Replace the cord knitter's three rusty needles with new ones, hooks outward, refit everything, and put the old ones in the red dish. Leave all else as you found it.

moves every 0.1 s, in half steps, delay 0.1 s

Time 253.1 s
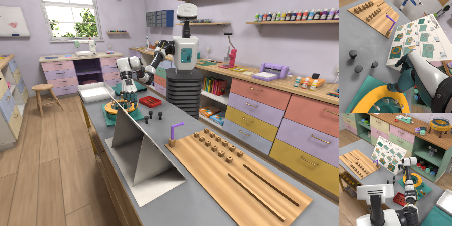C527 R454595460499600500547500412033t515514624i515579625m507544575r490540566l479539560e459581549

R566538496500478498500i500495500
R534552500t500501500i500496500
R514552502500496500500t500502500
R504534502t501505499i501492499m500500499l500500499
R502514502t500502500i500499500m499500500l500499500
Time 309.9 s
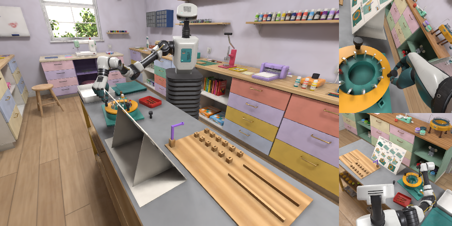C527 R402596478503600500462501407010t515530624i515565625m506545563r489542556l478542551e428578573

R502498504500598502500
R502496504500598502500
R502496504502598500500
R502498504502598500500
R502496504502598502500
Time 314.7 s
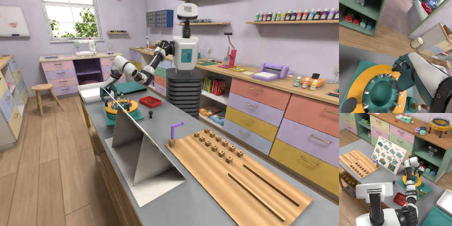C527 R409595479509600499403508479033t515517624i524588626m507543574r490541566l478539560e451583554

R520498546506494500500i488490499
R534498524502490498500i494480500
R536498484502488500500i499490500
R526500456502488500500i501497500
R496500454500488500500i501500500
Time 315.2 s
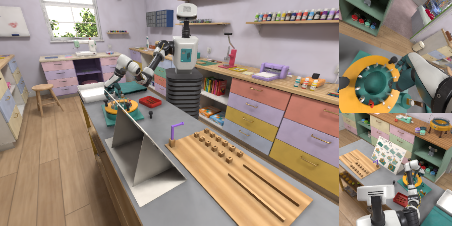C527 R414595483509600502405509471027t515517624i514576625m507543574r490541566l478539560e454585554

R470498472500488500500
R462494500498486500500
R470494520498486500500
R476494526500488502500i500502501
R480494530500488502500i498504501
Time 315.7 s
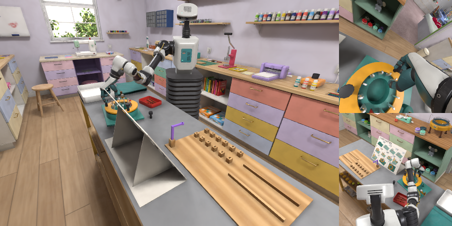C527 R409596478509600503410509458025t515517624i518573625m507543574r490541566l478539560e449583555

R482494536500488502500i498506501
R486496542502490502500i496507500
R490496544504492504500i494507500
R496498546504494504500i491501499
R506498550504494502500i490489499
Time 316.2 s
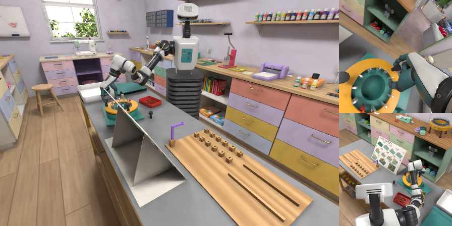C527 R407595483507600503416508446036t515517624i521594625m507543574r490541566l478539560e440586565

R528498534502490498500i495481500
R542496498502488500500i500490500
R538498466502488500500i501497500
R512498452500486500500i501500500
R482498462500486500500i501501500
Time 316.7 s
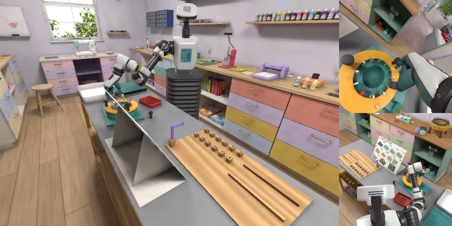C527 R413595482507600506423509437027t515517624i514576625m507543574r490541566l478539560e444587563

R468496488500486500500
R466494508498488500500
R472494518498488502500
R472494522500488502500
R474496528500490502500i498504500
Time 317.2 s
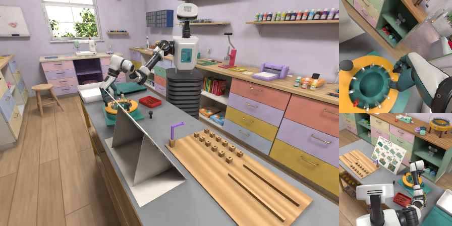C527 R408596480507600506432509427026t515517624i518574625m507543574r490541566l478539560e438584565

R476496536502490502500i496503500
R484496540502490502500i495497499
R498498540502490502500i495488499
R512496538500488500500i499486499
R522496528500486500500i500491500
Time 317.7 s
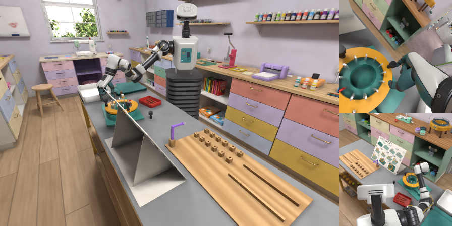C527 R404596489505600506441508420028t515517624i514577625m507543574r490541566l478539560e427582577

R536496506500486500500i501497500
R542498484502488500500i501501501
R524496462500488500500
R500496458500486500500
R480496474500486500500
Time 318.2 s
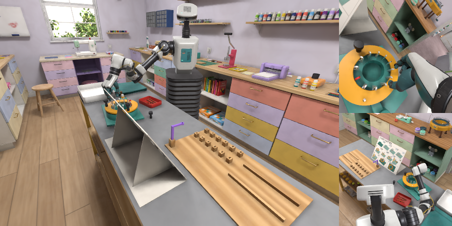C527 R411596485504600507450508414027t515517624i515576626m507543574r490541566l478539560e433584571

R468496496500486500500
R468494506498486500500
R468496512500488502500i498504500
R468496518500490502500i498504500
R470498526500490502500i496500499
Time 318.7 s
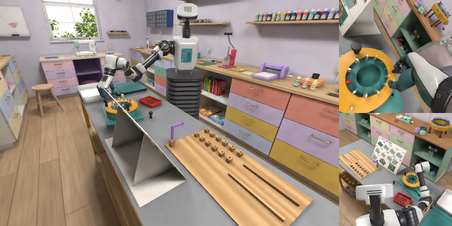C527 R405596482504600508463509407030t515517624i518581626m507543574r490541566l478539560e428579573

R482498532500490502500i497492499
R494498536502488502500i498488499
R500496538502486500500i501486499
R510496534500486500500i501488499
R532496520500486500500i501495500
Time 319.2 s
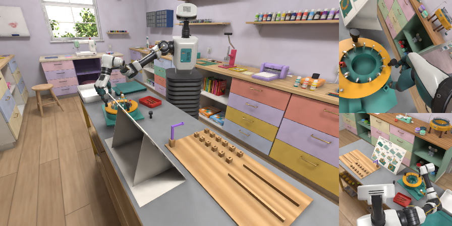C527 R401596490502600508474509404027t515517624i514575624m507543574r490541566l478539560e417573586

R546496506500488500500i501501501
R534496500i501504501
hold
hold
hold
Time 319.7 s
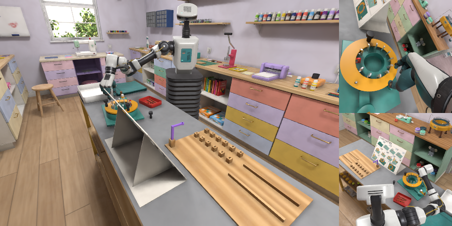C527 R407596491502600508480509402027t515517624i515576625m507543574r490541566l478539560e417573587

hold
hold
R502498500
R500498500
hold
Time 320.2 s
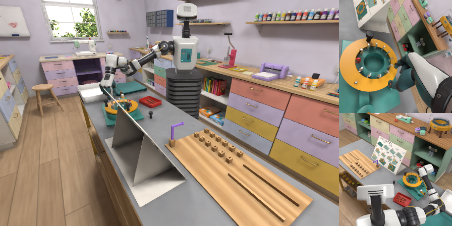C527 R407596491502600508480509402027t515517624i515576625m507543574r490541566l478539560e418574586

hold
hold
R504496480500494500500
R506496460500488500500
R498496460500486500500
R480496478500486500500
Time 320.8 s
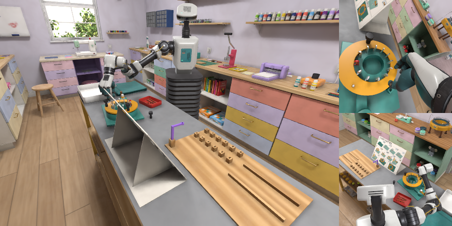C527 R407596486502600509486509401027t515517624i515576625m507543574r490541566l478539560e425578577

R472496492500486500500
R468494500498488502500i498503500
R468494508498488504500i498503500
R468496516500488502500i497499500
R474498522502488502500i497493500
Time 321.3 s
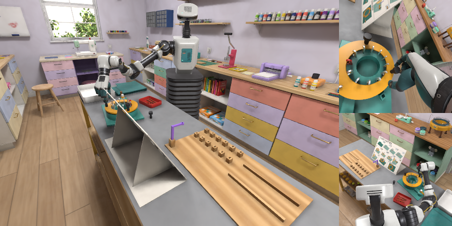C527 R401596484501600508501508400032t515517624i516586625m507543574r490541566l478539560e423574575

R482498528500488502500i498488500
R486496534500488500500i500485499
R492494536500488500500i502485499
R520494532500486500500i502490499
R542498522500486500500i501500500
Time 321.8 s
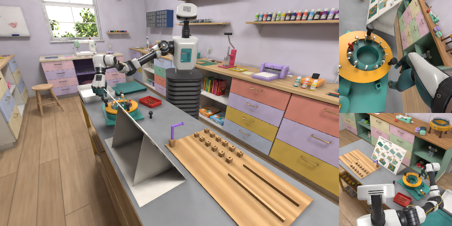C527 R398596491499600508512508401025t515517624i514571625m507543574r490541566l478539560e416569584

R546498494500486500500i501504501
R534496468500486500500i500505501
R508496462502486498500
R486496472502486500500
R476496484500486502500
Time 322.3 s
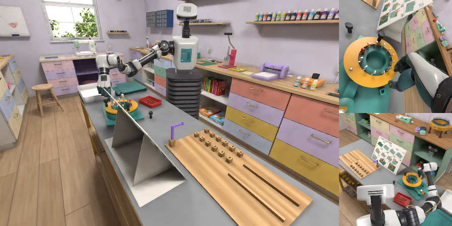C527 R404596485499600509524509403026t515517624i516574625m507543574r490541566l478539560e424573573

R472496490498488502500i498504500
R468496496498490502500
R468498506500490502500
R472498516500488502500i498493499
R476496522500488502500i499489499
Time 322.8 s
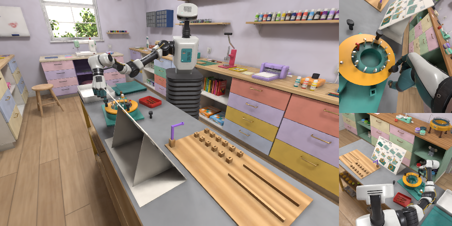C527 R398596483498600508536508407032t515517624i515585626m507543574r490541566l478539560e425569567

R476496528502488502500i500486499
R480496532502486502500i502485499
R504494536500486500500
R532496536500486500500i501499500
R546498514500486500500i501503501
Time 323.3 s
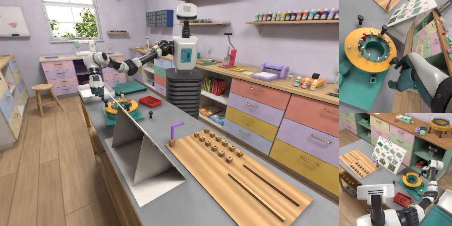C527 R395596489496600508547508412025t515517624i514572624m507543574r490541566l478539560e421568574

R544498484500486500500i501504501
R522496466500486500500i500503501
R498496466500488500500
R484494474500488500500
R482494478498488500500t500501500i498502500
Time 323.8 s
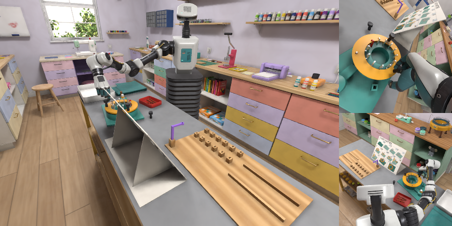C527 R401596484496600507559508420027t515517624i518577626m507543574r490541566l478539560e428566562

R494498476492494496500t500506500i498493499l501500499
R510500476486500492500t501512498i500483497m500500497r500500497l501501498
R514496486488502494500t501517497i501480496l501500497
Rt500498500i499502500m500500501r500500501l500500501
Ri498508502r500500502
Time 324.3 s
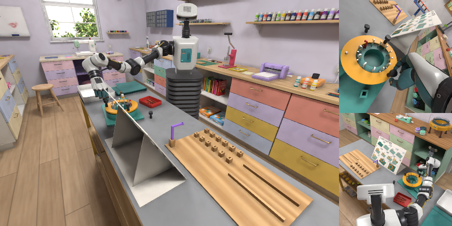C527 R401597478501600500562500421011t516528623i516565624m507543571r490540563l479539557e430563558

Rt499496501i499504501
Rt500506499i500493499m500500499r500500499l500500499
R502498504t501514498i502485497m500500497r500500497l501500497
Rt500504500i500496500m499500500r500500501l501500500
Rt500498501i500502501
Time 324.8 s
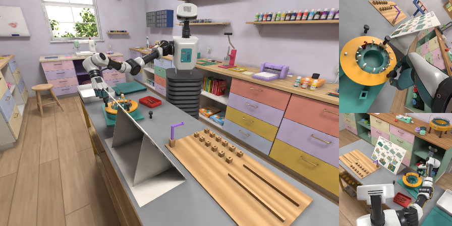C527 R401596478500600500561500421011t515528623i516565624m507543572r490540564l479539558e430563559

Rt500504499i500496499m500500501r500500501l500500501
Rt501511497i502489497m500500497r500500497l500500498
Rt501516495i502484495
Rt501515496m500500497r500500497l501500497
Rm500500497r500500497
Rm500500497l501501498
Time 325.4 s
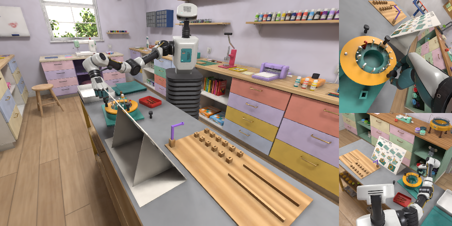C527 R401596478500600500561500421010t515529623i516564624m506543570r490540562l479539556e430564559

Rm500500497r500500497l500500498
Ri502486496m500500497l500500498
Rm500500497r500501497l500500498
hold
Rm500501498r500501498l500501498
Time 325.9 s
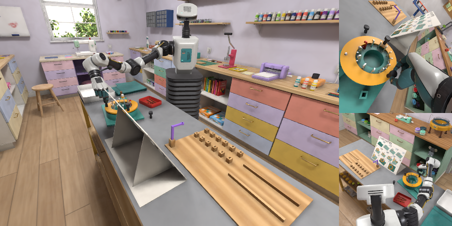C527 R401596478500600500561500421010t515529624i516564625m506543565r490541558l479539553e430564559

R504496504
hold
Rm500501499r499501499l500501499
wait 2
R502496504500520500500r500501499l500501500
R502496504500542500500
R502496506500552500500
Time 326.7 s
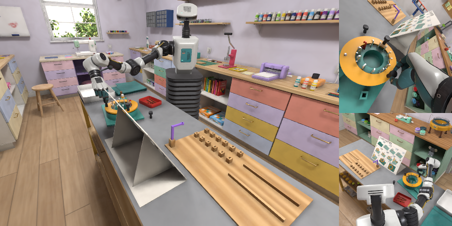C527 R402596478500600500549500413010t515529624i516564625m506545563r490542556l478542551e428568563

R504496504500550500500
R504496504500532500500
hold
hold
hold
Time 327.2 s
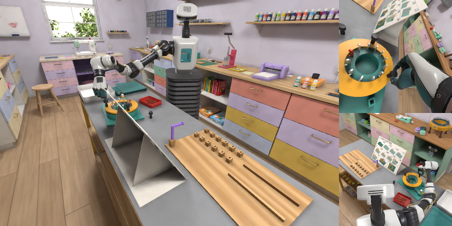C527 R402596478500600500527500404010t513530623i516565625m506545563r490543556l478542551e425572570

R502496504500526500500t504514496
R502496504500556500500
R502496504500576502500
R502496504500588502500
R502496504500590500500
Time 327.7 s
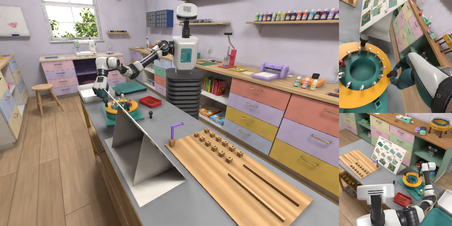C527 R402596478500600500486500401010t514530623i516565625m506545563r490543556l478542551e427579574

R502496504500582500500
R504496502500554500500
hold
R502496504
R502496504502500502500
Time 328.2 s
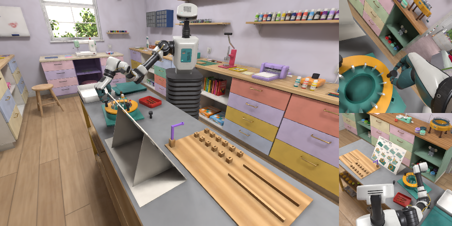C527 R402596478501600499441500419010t515530623i516565625m506545563r490543556l478542551e434583569

hold
hold
R502496502500522500500
R502496502500542500500
R502496502500552500500
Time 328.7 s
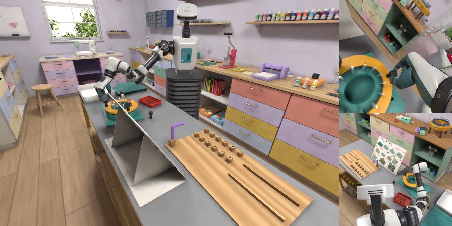C527 R402596478500600499433500426010t515530624i516565625m506545563r490543556l478542551e438584566

R502496502502548500500
R502496502502530500500
hold
hold
hold
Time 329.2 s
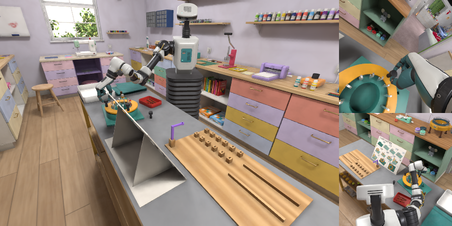C527 R402596478500600500415500447010t515530624i516565625m506545563r490543556l478542551e444584561

hold
hold
R500496502
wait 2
R500496502500528500500
R500496502500558500500
R502496502500582500500
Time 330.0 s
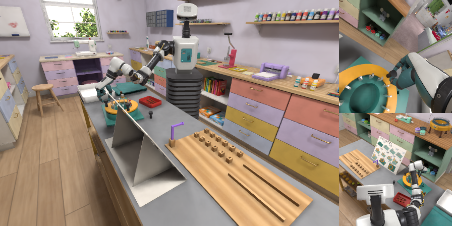C527 R401596478501600500409501458011t515529624i516564625m506545563r490543556l478542551e448583556

R502496502500596500500
R502496502500592502500t504515496i501487496
R502496502502576502500
R502496504502546502500
Rt508516496i502488496
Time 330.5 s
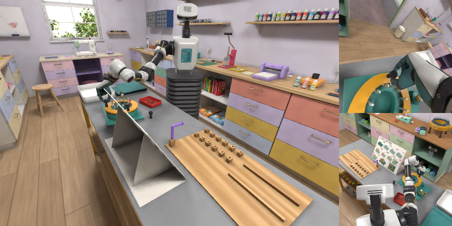C527 R401596478501600500405500531011t512529624i515564625m506545563r490543556l478542551e459568541

hold
R502496504498502500500
hold
hold
Rt507512497i501491497
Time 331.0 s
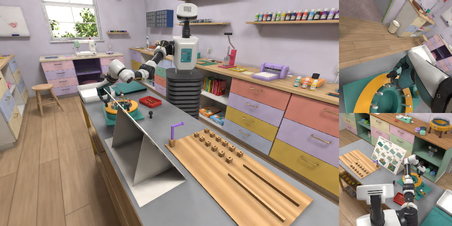C527 R401596478500600500406500534011t512529624i516564625m506545563r490543556l478542551e459568541

Rt502504499i500497499
Rt500499500i500501500
Rt500497500i500503500
Rt501495500i500505500
hold
Rt501496500i500502500m500500501r500500501l500500501
Rt501498500i499502500m500499505r500500503l501498503
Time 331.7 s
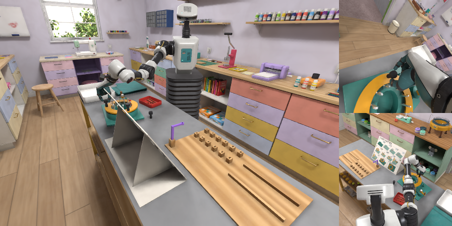C527 R401597478500600500406500534019t513523624i516569625m506545563r490543556l478542551e459568541

Rt501498501i499502501m500500506r500499504l501497504
Rt502499501m500500506r500498507l500499503
Ri500502500m500500506r500499504l500500502
Rt501500500i500501500m500500502r500501503l500500502
Rm500500502r500500502
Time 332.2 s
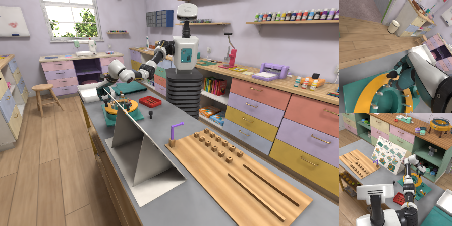C527 R401597478500600500406500534022t515521625i515572625m506544572r490541563l478540556e459568541

R504492504m500500502r500500502l500500502
R502480504m500500502
R502468502r500500501l501500502
R502462502500500500500m500499501r500499501
R502466504
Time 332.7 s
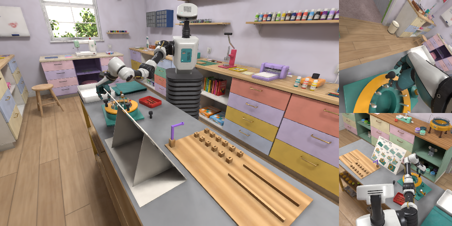C527 R401591478500600500406500534022t515521624i515573625m506544574r490541565l479540558e459565540

R502478504r500499501l500500501
hold
hold
hold
B500501496
B499505485
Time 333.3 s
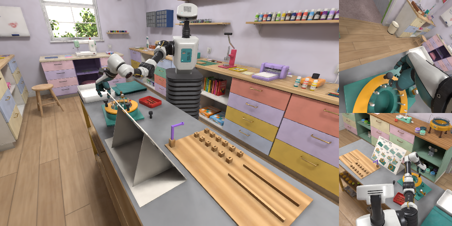C527 R401590479500600500406500534022t515521624i515573625m506543574r490540566l478540559e458564540

B497510469
B495515454
B495520442
B495523433
B494523430
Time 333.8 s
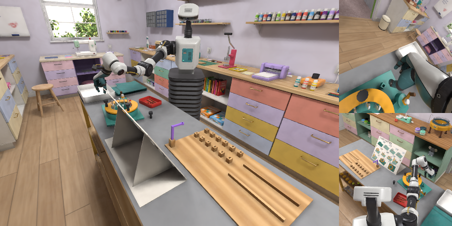C527 R386589507500600500414500550022t515521624i515573625m506543574r490540566l478540559e453565557

B494523429
B495521436
B496518444
B496514457
B497509473
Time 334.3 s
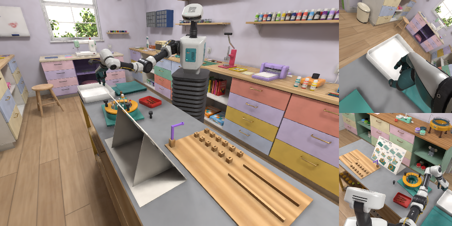C527 R374589546500600500428500569022t515521624i515573625m506543574r490540566l478540559e450564578

B499504489
hold
hold
hold
hold
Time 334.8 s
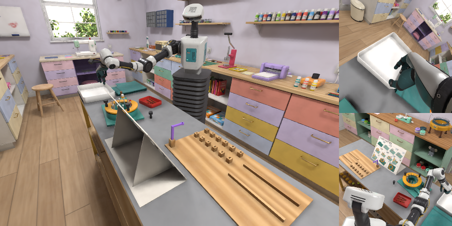C527 R373590547500600500428500570022t515521624i515573625m506543574r490540566l478540559e450564580

hold
hold
hold
hold
hold
R524496486500486500500
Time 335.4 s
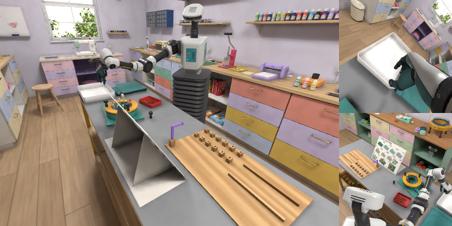C527 R373589547500600500428500570022t515521624i515573625m506543574r490540566l478540559e450564580

R548498468500468500500
R576500448500448500500
R592500434500434500500
R602502426500428500500
R604502424500426500500
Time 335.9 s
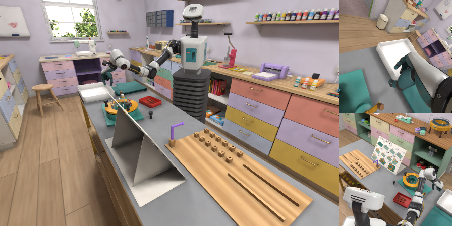C527 R392590533500600500404500528022t515521624i515573625m506543574r490540566l478540559e461580581

R604502424500424500500
R604502422500424500500
R606502422500424500500
R604500422500424500500
R604500424498424498500
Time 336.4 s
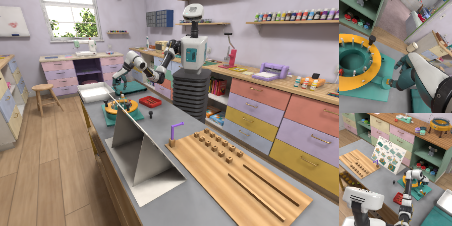C527 R420592512499600501409500459022t515521624i515573625m506543574r490540566l478540559e478588577

R606500422498424498500
R606502422500422500500
R604502422500424500500
R606502422498424500500
R604502422498424498500
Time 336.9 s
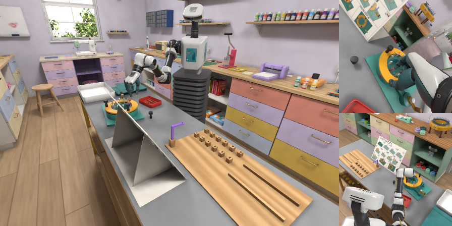C527 R450593488499600500464500407022t515521624i515573625m506543574r490540566l478540559e491586570

R600506426500428498500
R590516434500436500500
R564534454498454500500
R538548474498472498500
R516554490500488498500
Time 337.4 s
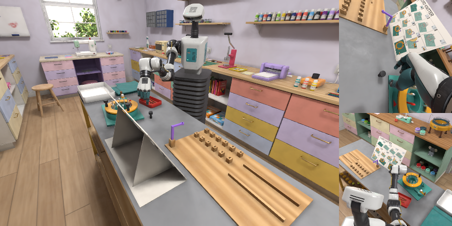C527 R467600475500600500506500400022t515521624i515573625m506543574r490540566l478540559e496580566

R506546498
R502526502
hold
hold
R500498502
hold
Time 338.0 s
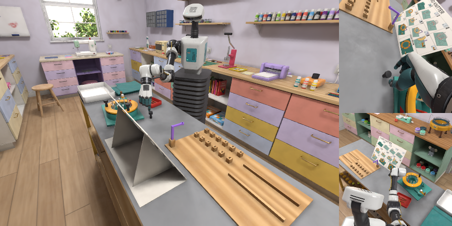C527 R468607475500600500507500400022t515521624i515573625m506543574r490540566l478540559e496582567

hold
hold
R510510502
R516524502
R512532500
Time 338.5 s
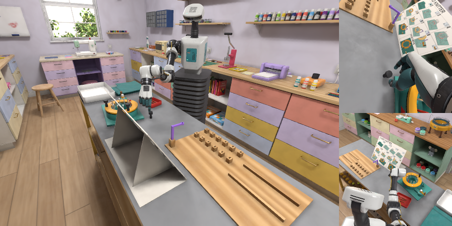C527 R469610475500600500507500400022t515521624i515573625m506543574r490540566l478540559e497584568

R506526500
R502516502
hold
hold
Rt501506500i500494500
